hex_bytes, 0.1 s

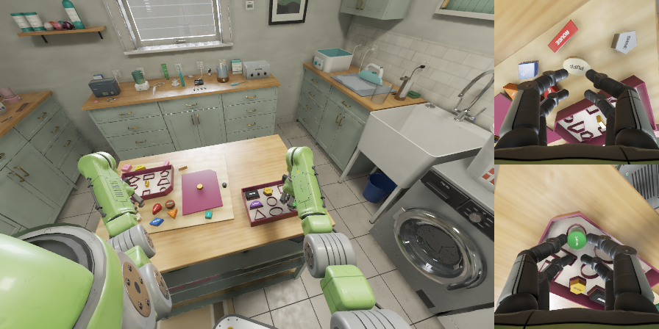R 178 689 459, 2 100 -3, -64 -1 -77, 25, tips 18 -20 146, 18 21 146, -18 14 145, -18 -14 145. L -495 665 421, -1 100 0, -94 0 33, 26, tips 19 21 146, 18 -21 146, -18 -20 146, -18 21 146. Base. Head 15 45. Camera 741, -1 71 71, 100 2 0

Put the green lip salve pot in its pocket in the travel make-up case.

8007FE8257F28177F8EA8800800800800800800800800800800800800800800800800800800CCD800800800800800800800800800800800800800800800800800
